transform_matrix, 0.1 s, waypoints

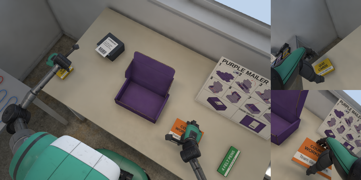R 437 -270 85, 3 12 -99, 100 -5 2, 96, tips 15 -10 124, 21 106 124, 4 106 125, -13 106 122, -28 99 105. L 484 481 81, 1 2 -100, -19 -98 -2, 83, tips 15 2 124, 21 -95 126, 4 -95 126, -13 -96 122, -27 -97 106. Base. Camera 161 -154 1197, 31 17 -93, 45 -89 -1
right matrix: 0.045 0.999 0.028 0.437 0.992 -0.048 0.117 -0.270 0.119 0.022 -0.993 0.085; gripper: 0.096; thumb: 0.015 -0.010 0.124; index: 0.021 0.106 0.124; middle: 0.004 0.106 0.125; ring: -0.013 0.106 0.122; little: -0.028 0.099 0.105
left matrix: 0.982 -0.187 0.012 0.484 -0.187 -0.982 0.019 0.481 0.008 -0.021 -1.000 0.081; gripper: 0.083; thumb: 0.015 0.002 0.124; index: 0.021 -0.095 0.126; middle: 0.004 -0.095 0.126; ring: -0.013 -0.096 0.122; little: -0.027 -0.097 0.106
base: 0.000 0.000 0.000

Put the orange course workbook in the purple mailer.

right matrix: 0.034 0.999 0.028 0.442 0.993 -0.037 0.115 -0.219 0.116 0.024 -0.993 0.104; gripper: 0.086; thumb: 0.015 0.006 0.127; index: 0.021 0.098 0.126; middle: 0.004 0.101 0.126; ring: -0.012 0.103 0.122; little: -0.028 0.101 0.104
left matrix: 0.982 -0.187 0.012 0.485 -0.187 -0.982 0.019 0.481 0.008 -0.021 -1.000 0.080; gripper: 0.082; ring: -0.013 -0.096 0.121; little: -0.027 -0.096 0.106
